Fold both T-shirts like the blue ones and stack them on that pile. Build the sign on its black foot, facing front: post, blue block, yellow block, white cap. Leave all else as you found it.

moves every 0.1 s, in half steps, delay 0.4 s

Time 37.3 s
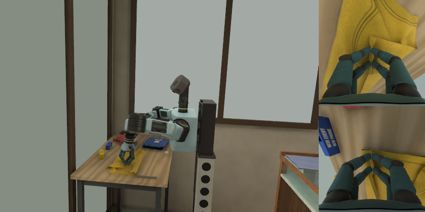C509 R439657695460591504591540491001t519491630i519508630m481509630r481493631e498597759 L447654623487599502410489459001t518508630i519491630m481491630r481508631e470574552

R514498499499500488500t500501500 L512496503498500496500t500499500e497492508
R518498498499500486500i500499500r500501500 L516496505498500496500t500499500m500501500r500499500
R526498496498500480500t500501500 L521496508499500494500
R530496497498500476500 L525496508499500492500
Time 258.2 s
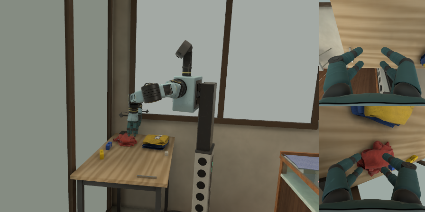C509 R451626770495590457489457410045t518469631i519531631m481530631r481469631e525548790 L457608626500600499511501599040t519528631i519472631m481472631r481528631e487535558

R485566509496500502500
R483578511496500502500
R483580513496500502500
R485568511496500502500
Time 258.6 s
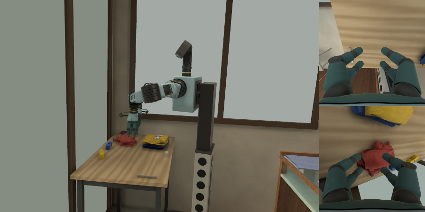C509 R451628770495590457489457411045t518469631i519531631m481530631r481469631e524550788 L458608626500600499511501599040t519528631i519472631m481472631r481528631e487535558

R491552507
R496532504
hold
hold
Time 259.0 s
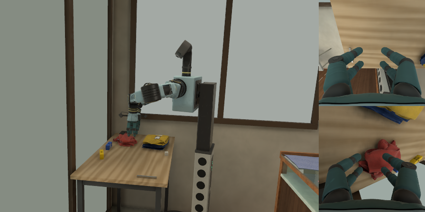C509 R448640772495589454490454412045t518469631i519531631m481530631r481469631e517558781 L457608626500600499511501599040t519528631i519472631m481472631r481528631e487535558

R502500500
hold
hold
hold
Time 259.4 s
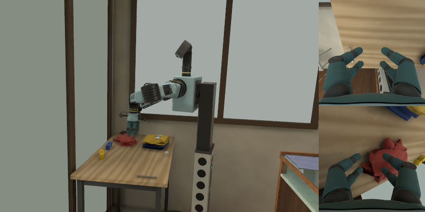C509 R446645773495588453490453412045t518469631i519531631m481530631r481469631e514561777 L457608626500600499511501599040t519528631i519472631m481472631r481528631e487535558

hold
R504496500
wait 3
R502500498 L502500500
R502508498e492508495 L502510500e496510502
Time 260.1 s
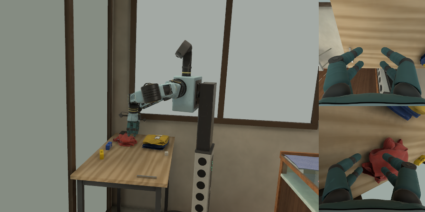C509 R446645773494588454490453412045t518469631i519531631m481530631r481469631e515561778 L457608626500600499511501599040t519528631i519472631m481472631r481528631e487535558

R502524498e494522496 L502524500e498524502
R502536500e494536497 L502536500e498536502
R504538500e496540498 L502536500e498538502
Re498530500 L502526500e498528502
R504512500
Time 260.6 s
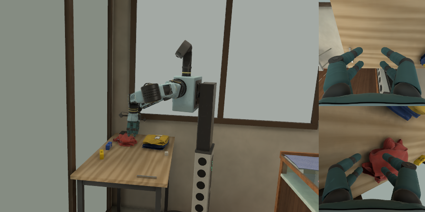C509 R446646773494588454490453412045t518469631i519531631m481530631r481469631e514562777 L457608626500600499511501599040t519528631i519472631m481472631r481528631e486536558

hold
hold
hold
hold
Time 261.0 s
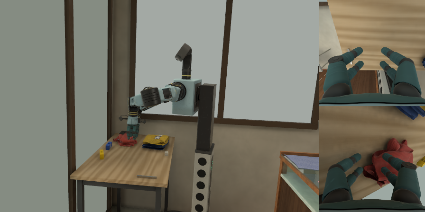C509 R446651773494588454490453412045t518469631i519531631m481530631r481469631e514566778 L457613626500600499511501599040t519528631i519472631m481472631r481528631e487541558

R502500496
R501502492498500500500
R501502490
R499504486496500500500
R499504486
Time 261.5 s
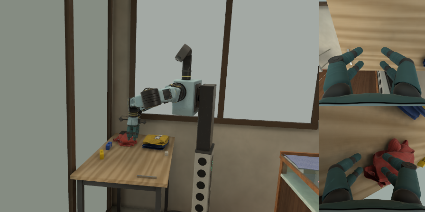C509 R446651773494588454490453412045t518469631i519531631m481530631r481469631e514567778 L457614626500600499511501599040t519528631i519472631m481472631r481528631e486541558

R497504484
R497504484498500502500
R499504486496500502500
R499504486
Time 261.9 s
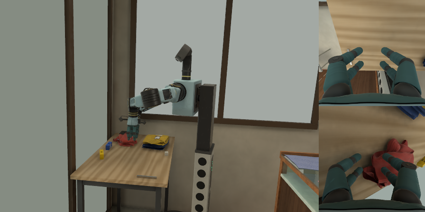C509 R446652771495588452490452413045t518469631i519531631m481530631r481469631e514567777 L457614626500600499511501599040t519528631i519472631m481472631r481528631e486541558

R499504486
R499504486496498500500
R499504484
R499504486
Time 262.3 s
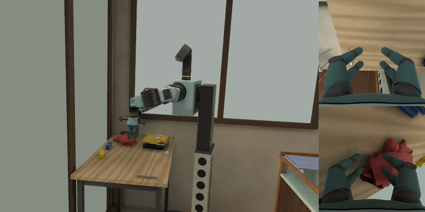C509 R445653769494587451490450414045t518469631i519531631m481530631r481469631e513568775 L457614626500600499511501599040t519528631i519472631m481472631r481528631e486541558

R499502490498500502500
hold
R502500496
hold
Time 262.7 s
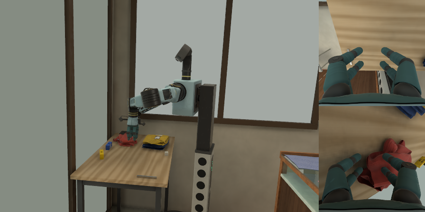C509 R445654767495586449491449414045t518469631i519531631m481530631r481469631e512569774 L457614626500600499511501599040t519528631i519472631m481472631r481528631e486541558

hold
hold
hold
Rt500505500i500495500m500495500r500505500
R502502498
